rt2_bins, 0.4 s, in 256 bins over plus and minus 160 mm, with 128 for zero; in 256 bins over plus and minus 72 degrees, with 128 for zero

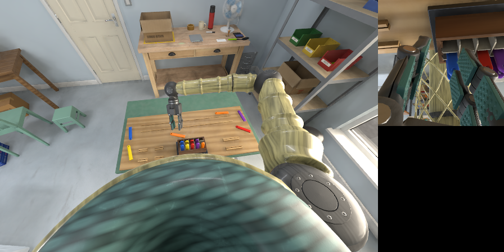R 570 -59 177, -54 6 -84, -41 -89 20, 36. Base. Head -15 57. Camera 118 -19 855, 53 -14 -83, -26 -97 0

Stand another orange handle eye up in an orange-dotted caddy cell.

0 146 148 127 145 98 183 172 128 128 128 128 128
